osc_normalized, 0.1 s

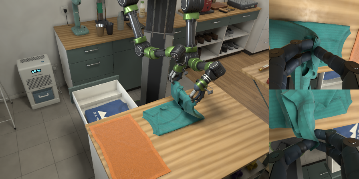R 388 187 1012, 18 -21 -96, 62 -73 28, 0, tips 0 -6 141, 12 7 144, -12 7 144. L 553 327 1012, 16 -19 -97, 63 -74 24, 0, tips 0 7 141, 12 -10 145, -12 -9 145. Base. Camera 1636 191 1901, -77 -17 -62, -23 97 2

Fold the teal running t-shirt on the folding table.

[0.000, 0.000, 0.000, 0.000, 0.000, 0.000, 1.00, 0.000, 0.000, 0.000, 0.000, 0.000, 0.000, 0.000, 0.000, 0.000, 0.000, 0.000, 0.000, 0.000, 0.000, 0.000, 1.00, 0.000, 0.000, 0.000, 0.000, 0.000, 0.000, 0.000, 0.000, 0.000, 0.000, 0.000, 0.000]
